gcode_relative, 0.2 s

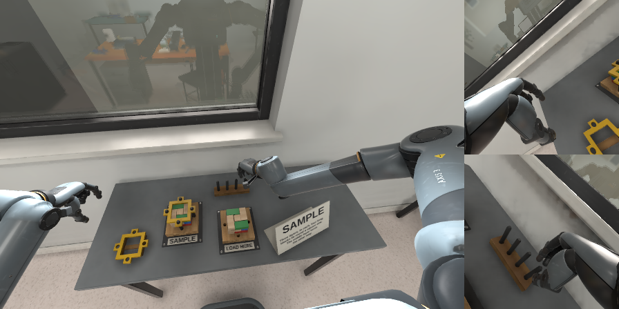R 571 -127 893, 7 2 -100, 94 33 7, 25, tips 17 26 123, 25 67 125, 6 68 125, -13 40 67. L 454 395 1001, 1 0 -100, -100 1 -1, 41, tips 17 -7 123, 27 -85 125, 6 -44 75, -13 -40 67. Base. Camera 130 -11 1517, 68 -9 -72, -13 -99 0

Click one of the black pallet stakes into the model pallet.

T1 G91 G1 X-0.5 Y0.2 Z-2.1 A0.4 B0.0 C0.0 S24.8
